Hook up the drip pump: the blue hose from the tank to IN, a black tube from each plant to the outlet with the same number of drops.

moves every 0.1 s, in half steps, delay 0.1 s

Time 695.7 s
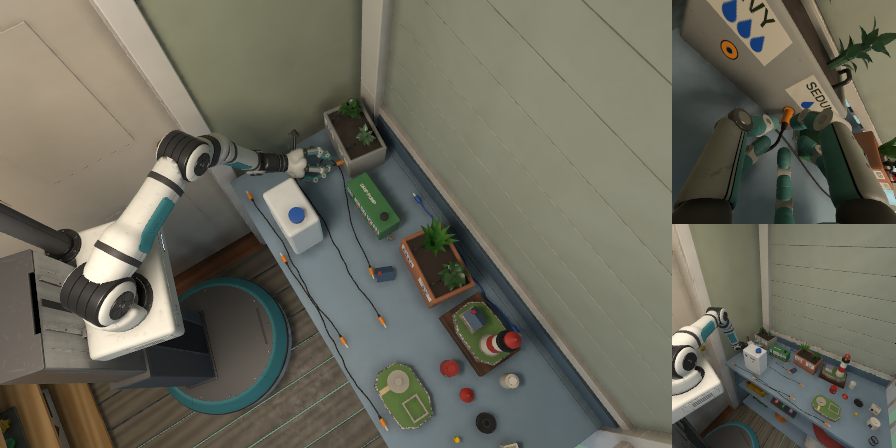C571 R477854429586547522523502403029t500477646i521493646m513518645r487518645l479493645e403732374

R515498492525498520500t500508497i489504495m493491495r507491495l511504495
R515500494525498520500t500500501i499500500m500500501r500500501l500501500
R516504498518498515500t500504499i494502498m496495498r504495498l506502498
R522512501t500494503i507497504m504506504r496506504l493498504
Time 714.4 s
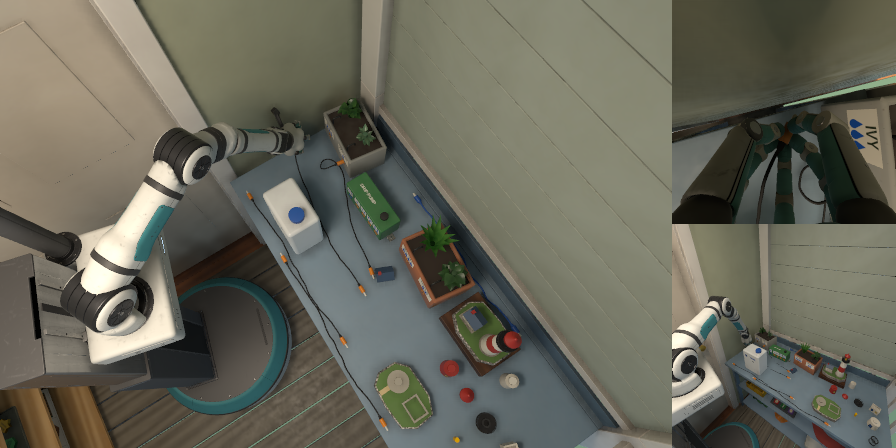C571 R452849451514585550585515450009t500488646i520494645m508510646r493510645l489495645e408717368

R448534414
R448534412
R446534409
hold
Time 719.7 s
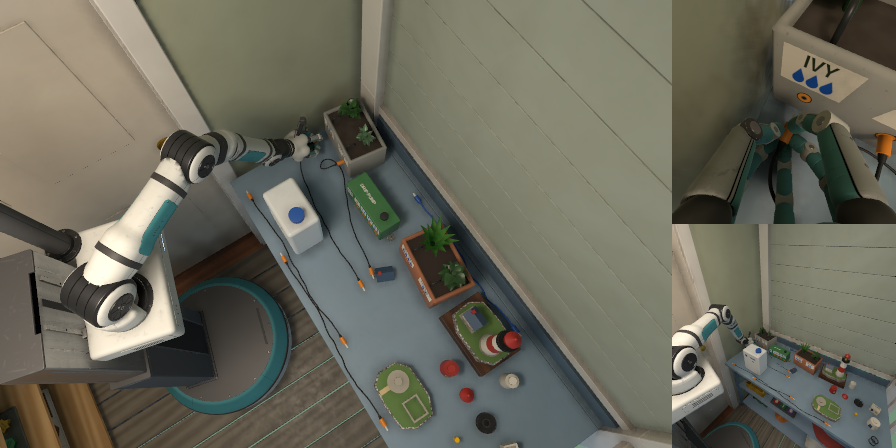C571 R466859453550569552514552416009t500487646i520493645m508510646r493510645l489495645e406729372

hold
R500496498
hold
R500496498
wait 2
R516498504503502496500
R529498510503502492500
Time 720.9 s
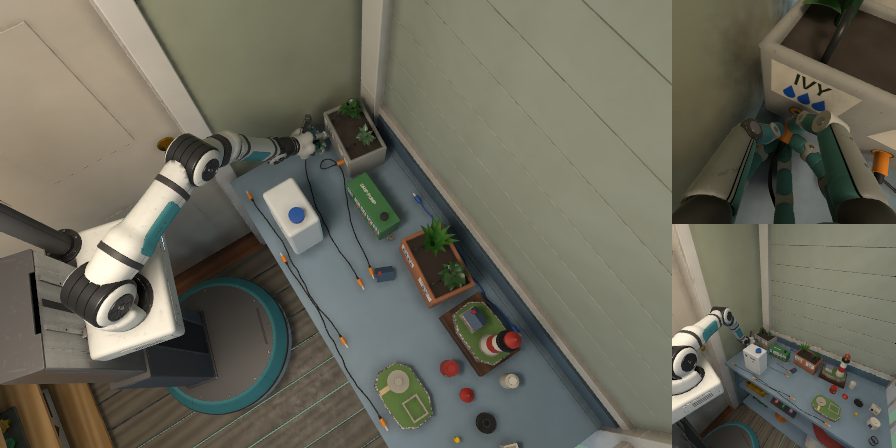C571 R472858455553567552515553417009t500487646i520493645m508510646r493510645l489495645e407733372

hold
hold
R501496496
hold
R502494498500500498500
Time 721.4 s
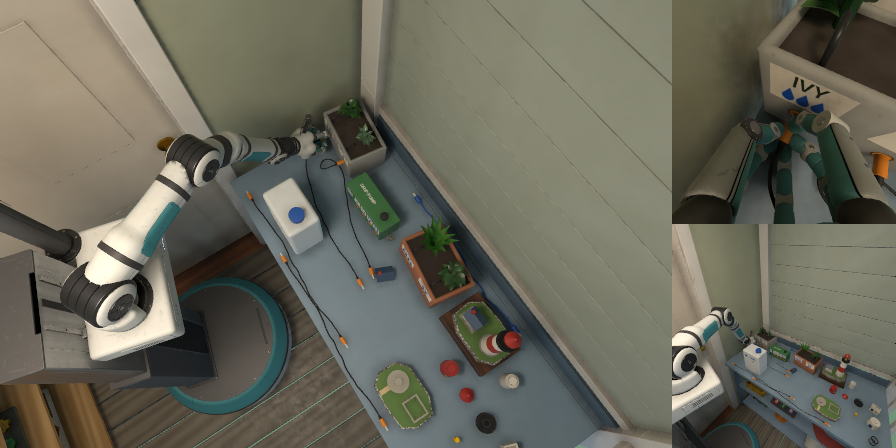C571 R472858455553566552515553417009t500487646i520493645m508510646r493510645l489495645e407733372

R504496501
hold
R502498498500500500500t500515491i484505491m487483486r511484488l519507487
R502500498t500517489i481506489m486481484r512482485l522508484
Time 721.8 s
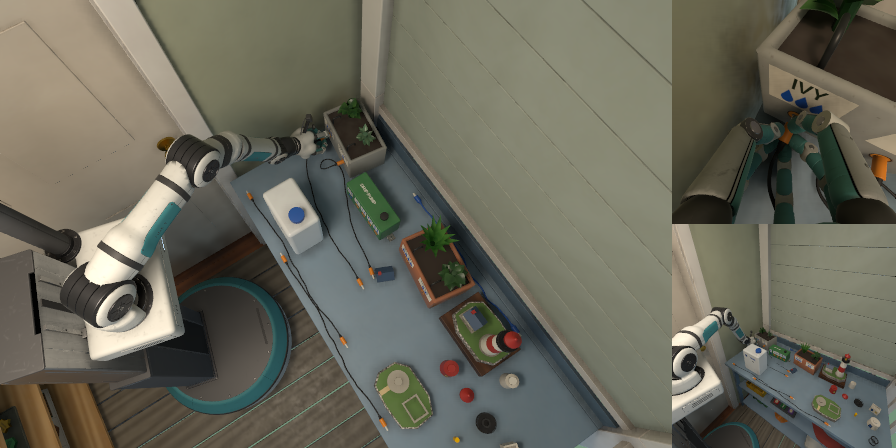C571 R472858456554566552516553417009t500487646i520494645m508510646r493510645l488495646e407734372

R502500498t500519488i479507487m484479481r514480483l524509482
R500498498t500513492i486505492m488484488r509485489l517507488
R500496498t500514491i485505491m488484487r510485489l518507488
Rt500513492i486505492m488485488r509486490l516507489
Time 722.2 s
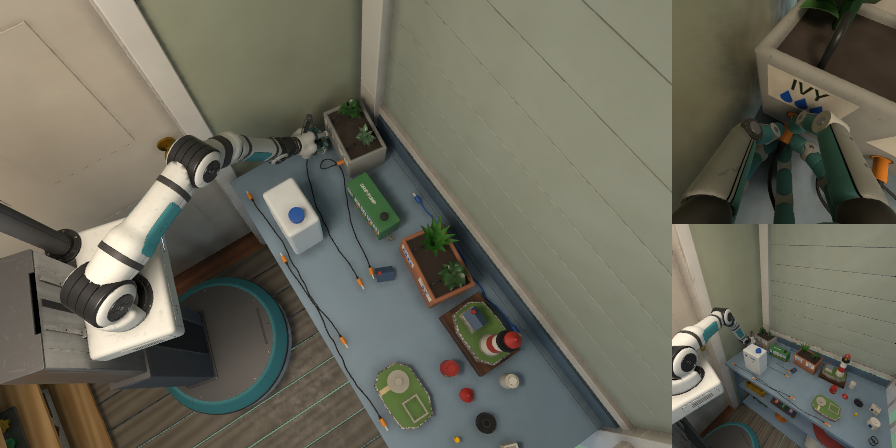C571 R473859456554566552516553417009t500487646i520493645m508510646r493510645l489495645e408734372

R502496498t500515491i483506491m487483486r511484488l519507487
Rt500517490i481506489m485481484r512482486l521508485
Rt500518488i479507487m484479481r514480483l523509482
hold
R500496498
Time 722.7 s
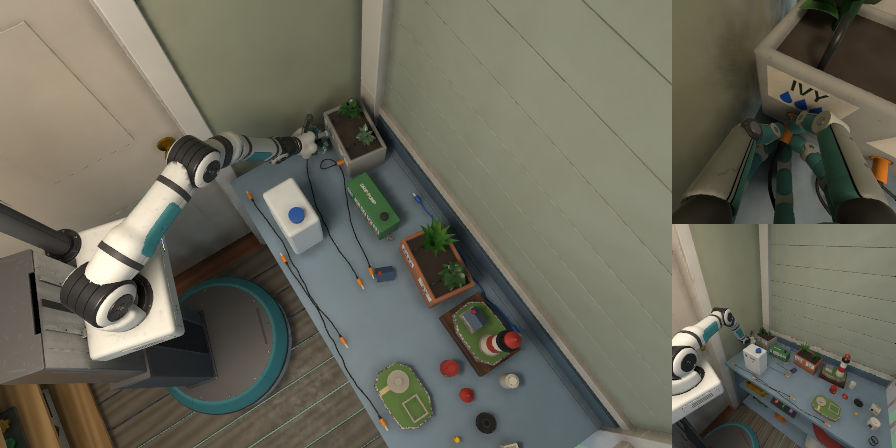C571 R473859456554566552516553417009t500488646i520494645m508510646r493510645l489496645e408734372

R500496498502500500500l523508483
R502496498510502501500
R504496499520502505500
R507498497530504504500
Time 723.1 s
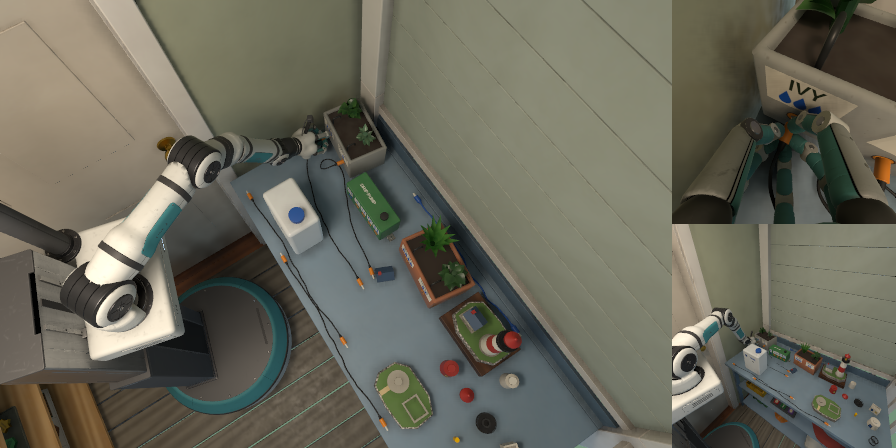C571 R473859456553564555515557419009t500488646i520494645m508510646r493510645l489496645e408735371

R504498499534508501500
R504496501516508490500
R502496500493510477500
R502494502482510471500
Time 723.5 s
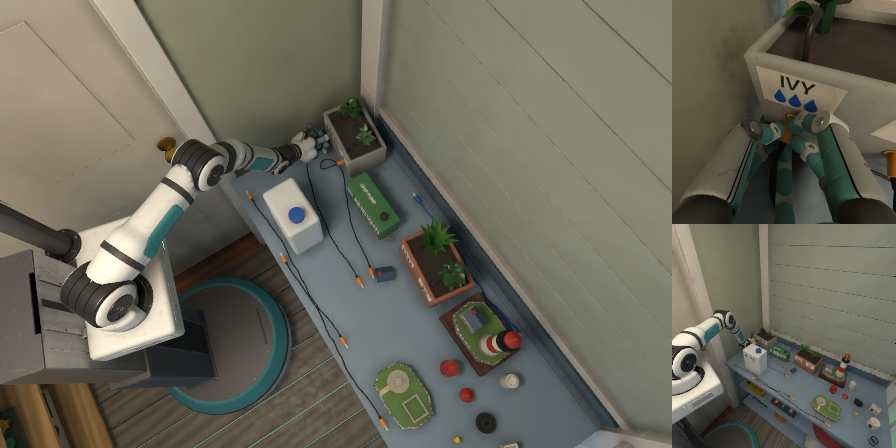C571 R473859456560554559515566426008t500488646i519493645m508510646r494510645l489496645e407739372

R502494500480510469500
R502492500492510475500
R504492499505508480500
R504492499508506489500
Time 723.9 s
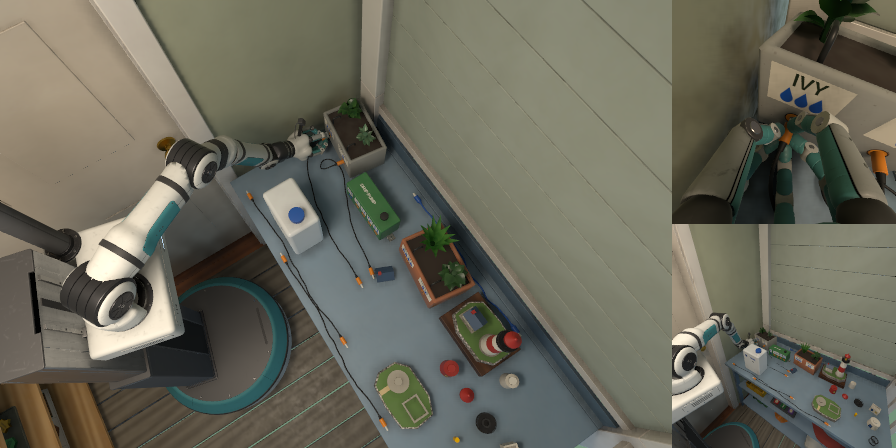C571 R473860456571548552520556420008t500488646i519493645m508510646r494510645l489496645e403743374

hold
hold
R508488499494498513500t500519488i478508485m484478481r514479483l523509483
R510486499486496528500t500520487i477508484m483477480r514479482l524509482
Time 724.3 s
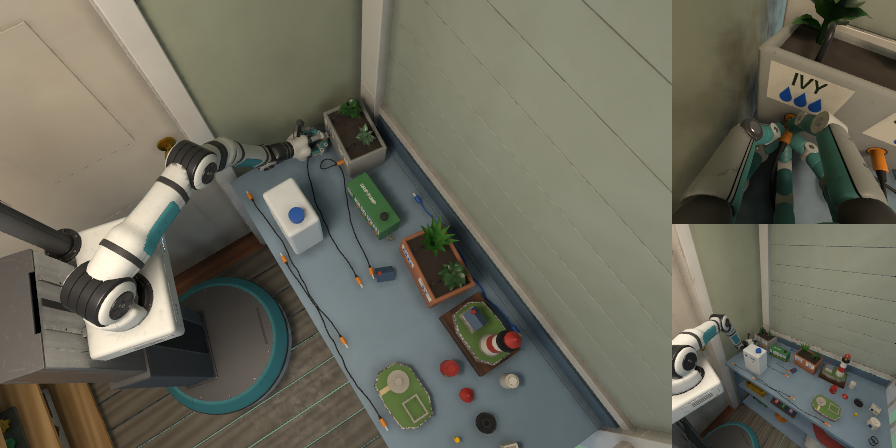C571 R473860456570550551519557420008t500488646i519493645m508510646r494510644l489496645e403743374

R512486502491496523500
R510492501499498510500r515478482
R510496499515500508500
R510496499530502515500
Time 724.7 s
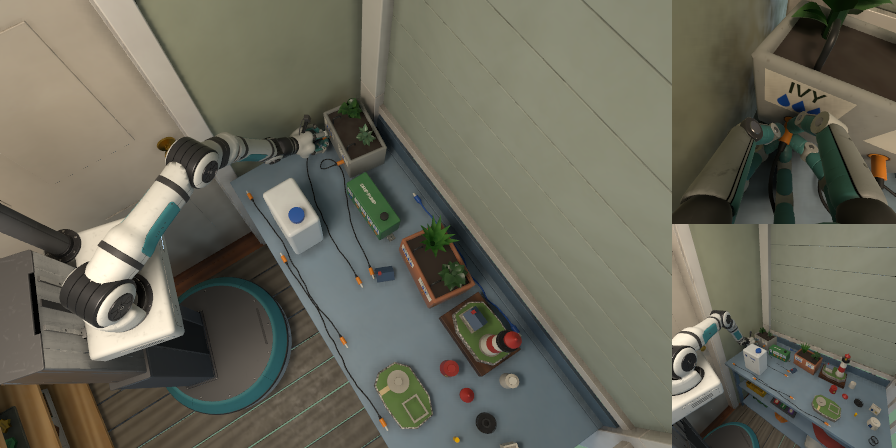C571 R474859457562558553513558420008t500488646i519494645m507510646r494510645l489496645e406739373

R510496499525502512500
R508496501496500497500
R508496501474500486500
R508496503470502485500
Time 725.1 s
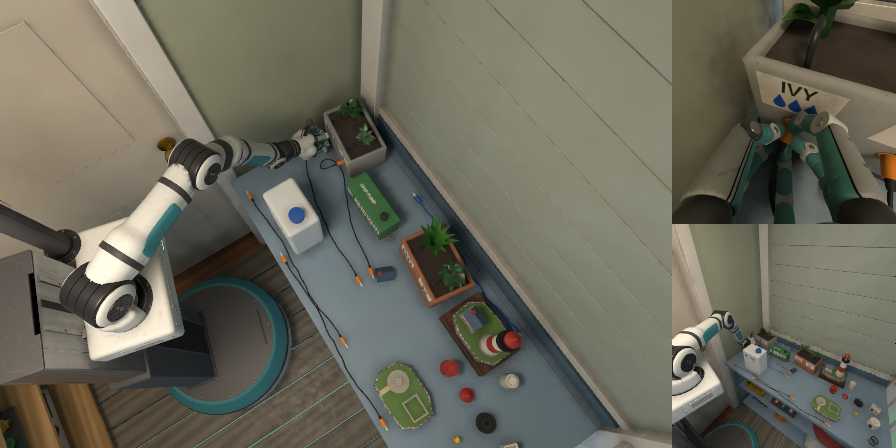C571 R474859457562558553513558420008t500488646i519494645m507510646r494510645l489496645e406739373

R508498503479502489500
R510498501502500500500
R510500499525500512500
R510502499529500512500
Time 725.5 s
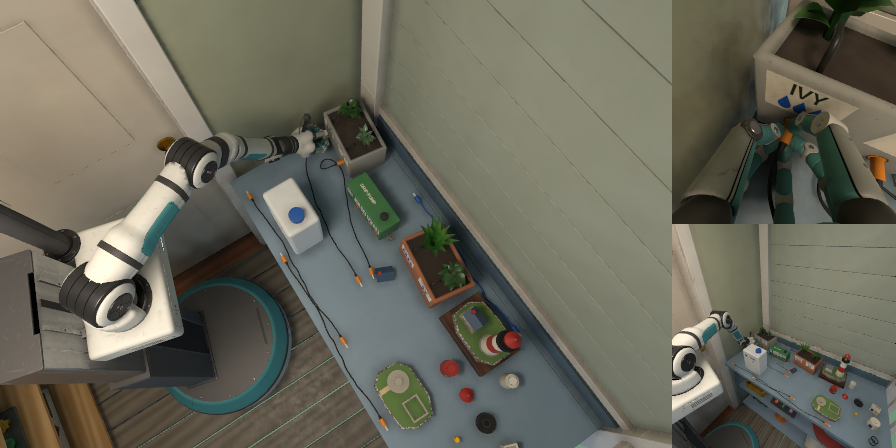C571 R474859457562558552513558420008t500488646i519494645m507510646r494510645l489496645e406739373

R510502499513500506500
R510502501494502497500
R512502504477502491500
R510502503468500485500
